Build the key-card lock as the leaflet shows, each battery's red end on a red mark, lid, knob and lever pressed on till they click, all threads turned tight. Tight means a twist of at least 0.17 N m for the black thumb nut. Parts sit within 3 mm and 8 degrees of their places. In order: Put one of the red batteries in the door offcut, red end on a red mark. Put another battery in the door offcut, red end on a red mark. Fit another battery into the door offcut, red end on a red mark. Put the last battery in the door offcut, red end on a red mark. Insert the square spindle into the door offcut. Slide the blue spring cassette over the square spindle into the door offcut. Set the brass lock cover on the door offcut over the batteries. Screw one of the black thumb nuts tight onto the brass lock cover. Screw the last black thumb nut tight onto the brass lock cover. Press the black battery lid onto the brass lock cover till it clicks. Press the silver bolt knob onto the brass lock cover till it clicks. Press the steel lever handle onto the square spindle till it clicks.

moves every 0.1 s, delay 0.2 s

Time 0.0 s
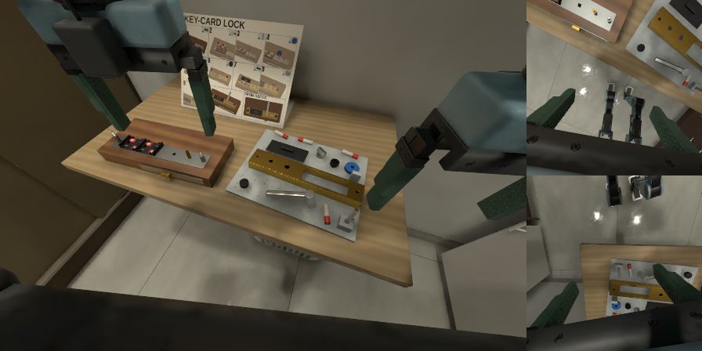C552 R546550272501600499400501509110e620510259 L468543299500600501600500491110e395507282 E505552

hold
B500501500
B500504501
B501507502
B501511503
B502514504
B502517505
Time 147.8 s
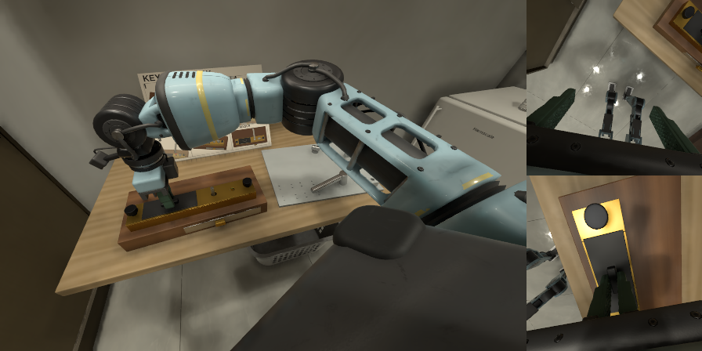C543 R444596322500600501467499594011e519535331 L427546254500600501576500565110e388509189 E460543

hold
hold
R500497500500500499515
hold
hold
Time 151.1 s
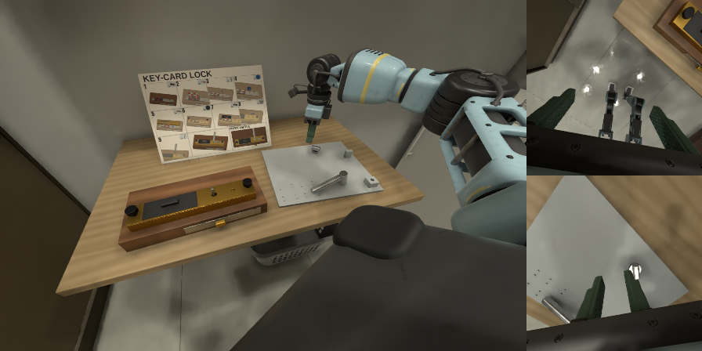C543 R543596393500600499537500593030e591539333 L427547254500600501576500565110e388509189 E460543

R511512508
R506506504501501499500
R502502502500501499500
hold
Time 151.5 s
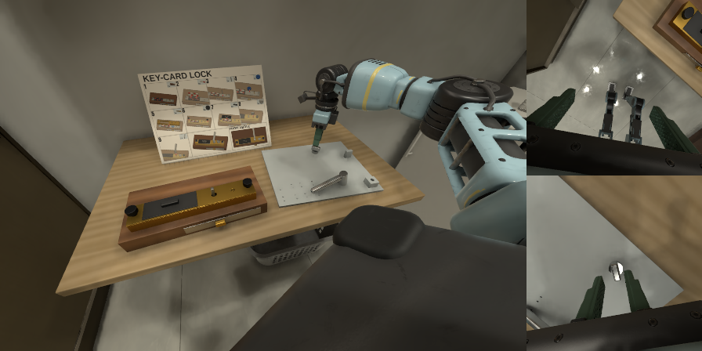C543 R551603398500600499542501591030e592542333 L427547254500600501576500565110e388509189 E460543

hold
hold
R499508500
R499516500
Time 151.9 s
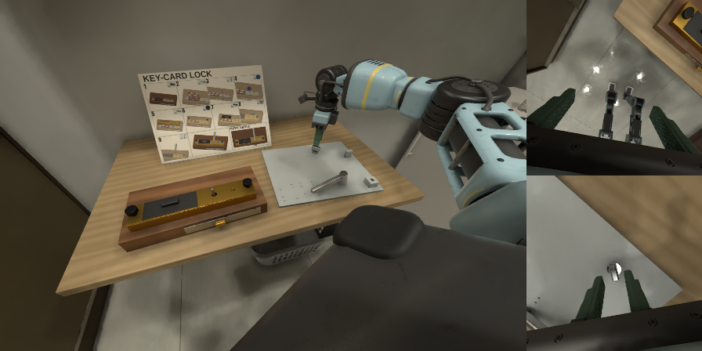C543 R551603398500600499543500590030e591542334 L427547254500600501576500565110e388509189 E460543

R500518500
R500515500
R500508500
hold
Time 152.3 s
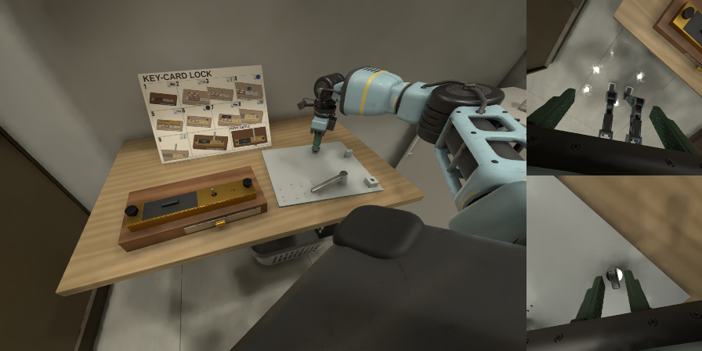C543 R551609398501600499543500590030e591544334 L427547254500600501576500565110e388509189 E460543

R500500500
R500500500500500501470
hold
hold
hold
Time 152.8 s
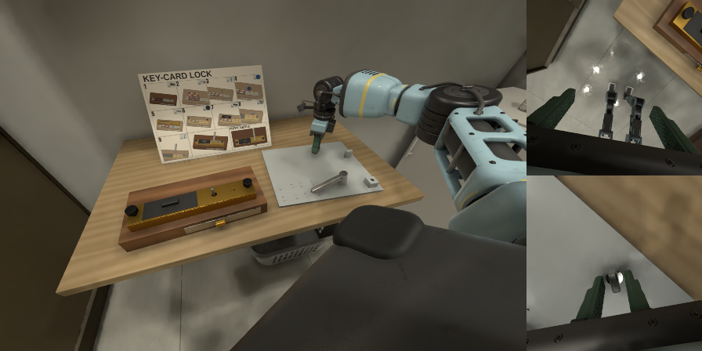C543 R551610398500600499543501590023e591545334 L427547254500600501576500565110e388509189 E460543

hold
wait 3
R499492500
R497483498500498500500
R492470493500495500500
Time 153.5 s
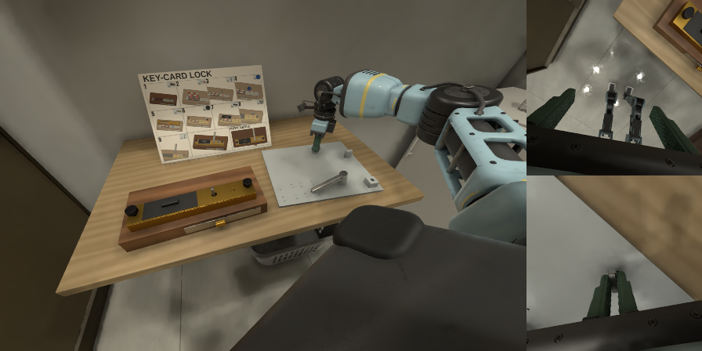C543 R551610398500600499543501590011e591545334 L427547254500600501576500565110e388509189 E460543

R486461487500492500500
R478458480500489499500
R472462475500488499500e500486498
R467471470500488500500e497486500
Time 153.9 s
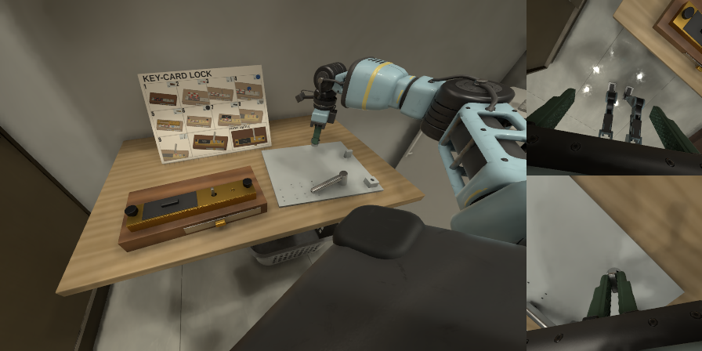C543 R547598395499600500536501593011e592541333 L427547254500600501576500565110e388509189 E460543

R463480466499488500500
R460489463499488500500
R458494463500488500500
R459499463500489500500
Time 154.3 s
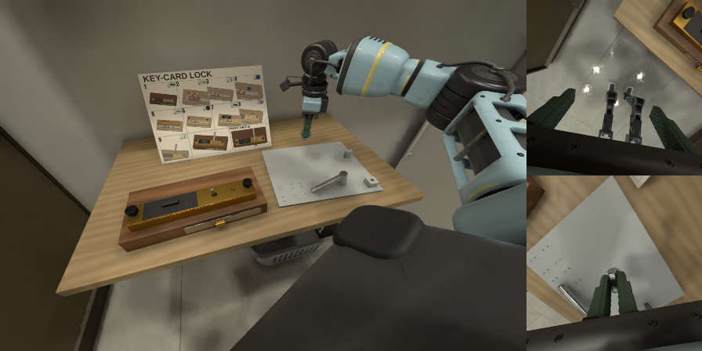C543 R533585382501600500519500598011e591536333 L427547254500600501576500565110e388510189 E460543

R459500463499489501500
R458500462499489501500e479493506
R458500462499489500500e475490506
R459500463500489500500
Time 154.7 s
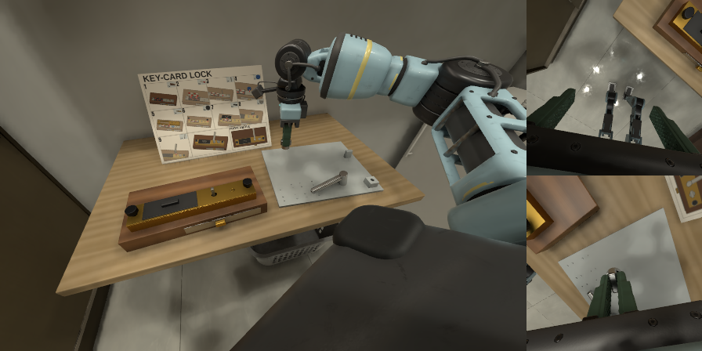C543 R515584366500600500501500600011e585535335 L427547254500600501576500565110e388509189 E460543

R458501463500489500500
R459503463499489500500
R461505464499489500500
R467508470500490501500
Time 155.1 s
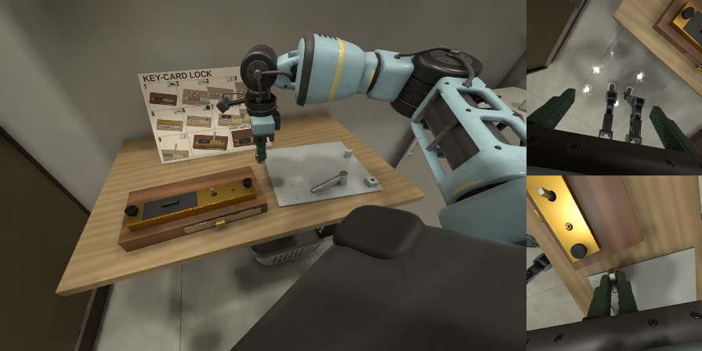C543 R497584349501600500484500599011e572532338 L427546254500600501576500565110e388509189 E460543

R475511477500492501500e475500501
R485511485500495500500e485498500
R492508492500497500500e491500500
R496504497
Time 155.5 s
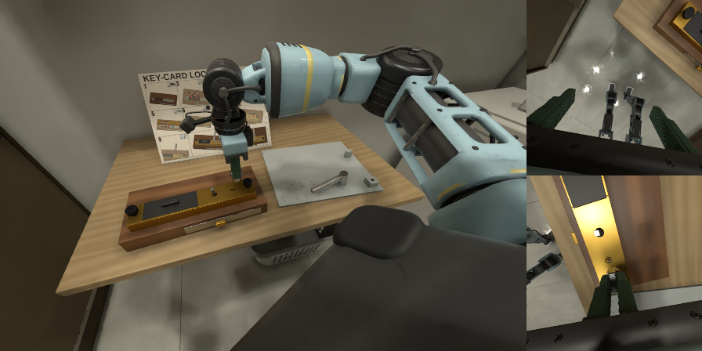C543 R483587336501600500470501595011e559531339 L427546254500600501576500565110e389509189 E460543

R499502500
hold
hold
R500504501
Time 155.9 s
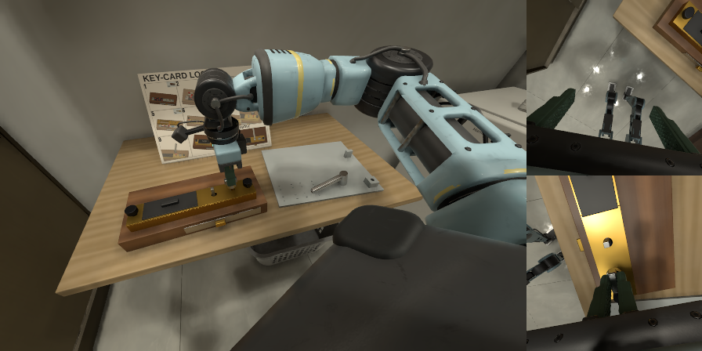C543 R480590334501600500467501594011e556532339 L427546254500600501576500565110e388509189 E460543

R500509501
R500510500
R501509500
R500509500500500501500
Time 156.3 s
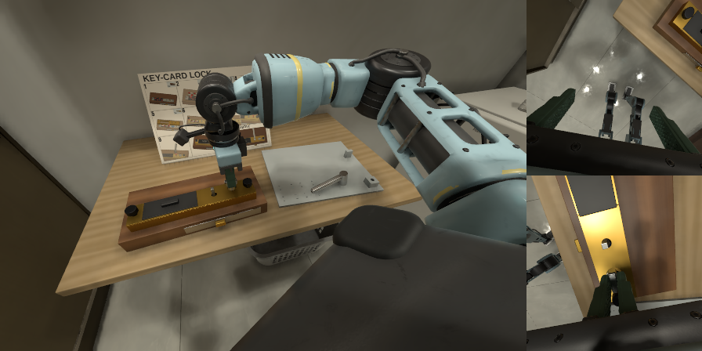C543 R480592334501600500467501594011e556532339 L427546254500600501576500565110e388509189 E460543

R500509500
R500511500
R500515500
R500518500
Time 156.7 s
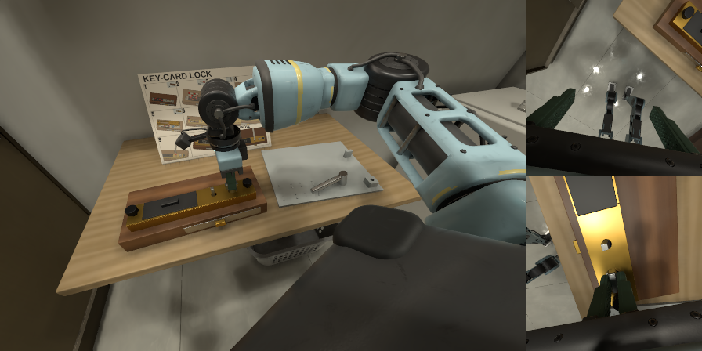C543 R480594335500600500467500594011e556534340 L427546254500600501576500565110e388509189 E460543

R500520501
R500521501
hold
hold
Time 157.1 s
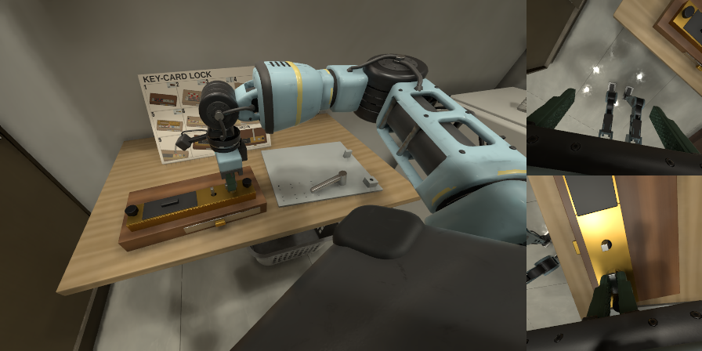C543 R480595335499600500467500594012e556535341 L427546254499600501576500565110e388510190 E460543

R501518501
R501517501
R501513501
R501507501
R501503501
R501499501
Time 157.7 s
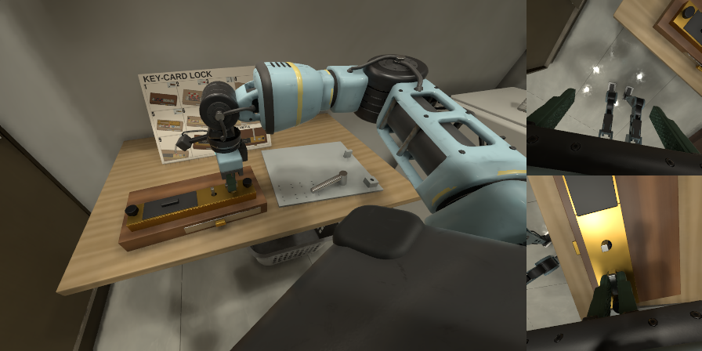C543 R480595335499600500467500594011e557535340 L427546254500600501576500565110e388509190 E460543

R501498501
hold
hold
R501498501500500499515
hold
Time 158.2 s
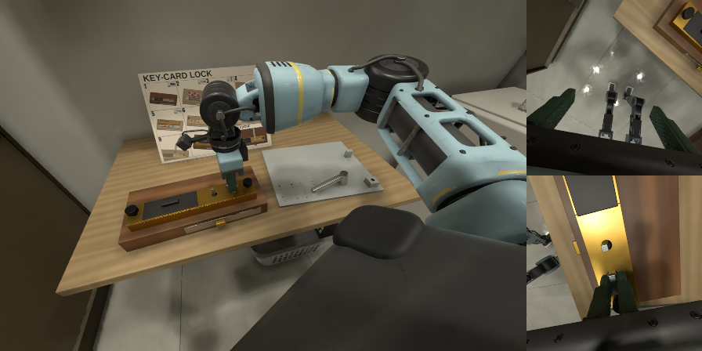C543 R480595334499600499467500594011e557535340 L427546254500600501576500565110e389509189 E460543

R500498500
hold
R500497500
R500491500
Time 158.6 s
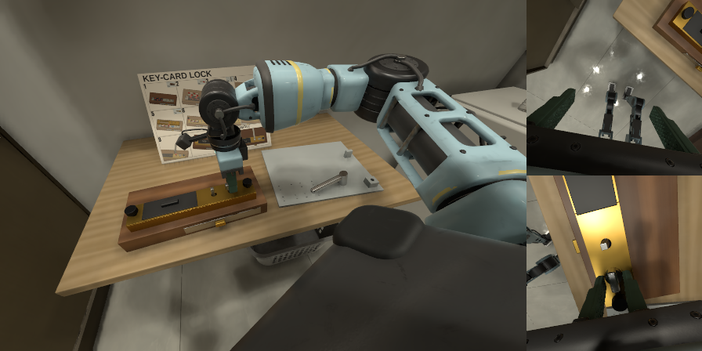C543 R480594334500600499467501594026e557534340 L427546254500600501576500565110e388509189 E459543

R509488502
R525489506
R539493510e539497497
R547498512
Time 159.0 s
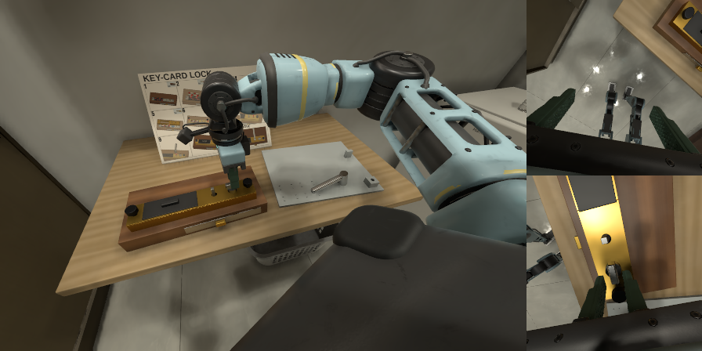C543 R483591335500600499467501594026e559533340 L427546254500600501576500565110e389509189 E460543

R550500512500500500516
R551501512
R551500512
R550500512
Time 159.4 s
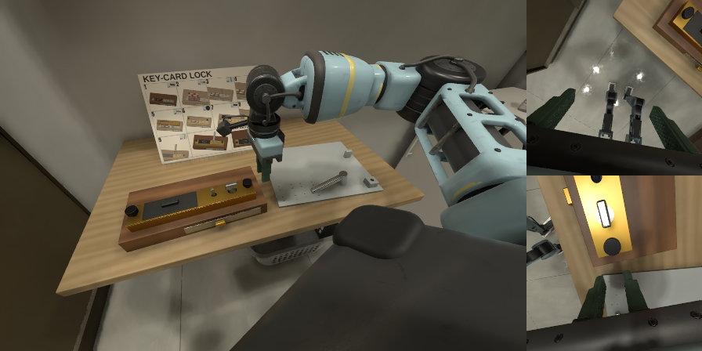C543 R504590340500600499467501594034e578534337 L427547254500600501576500565110e388510189 E460543

R550500512500501499500
R550500513
R550501513
R551503512501500497500
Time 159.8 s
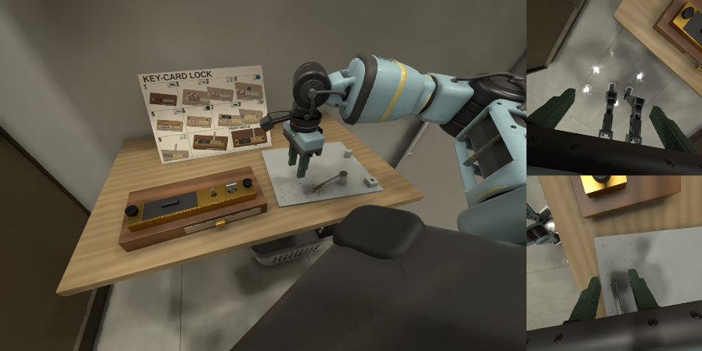C543 R526590345500600499468501595042e598540330 L427547254500600501576500565110e388510189 E460543

R551506512502500494500
R549509512503500490500
R544511511504501487500
R535512509505501486500
